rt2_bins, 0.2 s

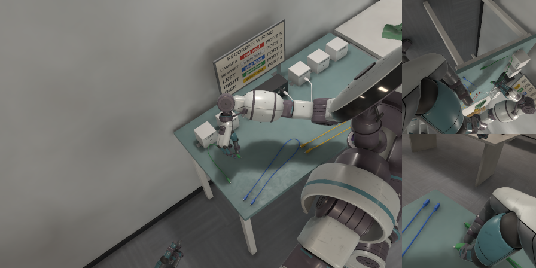R 584 -95 103, -35 0 -94, 9 100 -3, 0, tips 23 45 153, 24 70 155, 8 55 80. L 538 433 215, -4 -91 41, -3 41 91, 11, tips 21 -36 153, 23 -80 155, 9 -54 93. Base. Camera -31 666 1560, 45 -43 -79, -83 -52 -19

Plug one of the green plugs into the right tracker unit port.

0 129 121 131 119 110 147 255 128 128 128 128 128 128 128 128 128 128 128 128 128 128 128 232 128 128 128 128 128 128 128 128 128 128 128 128
